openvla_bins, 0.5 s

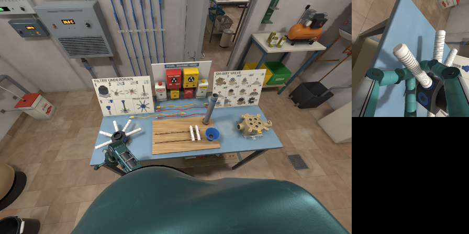R -411 237 814, -50 5 86, 4 -100 9, 12, tips 0 -6 145, 24 14 154, -7 4 147. Base. Head -26 55. Camera 1711, 0 -57 -82

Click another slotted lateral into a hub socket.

133 116 136 128 128 128 14 128 132 125 124 126 122 132 125 124 128 128 128 128 128
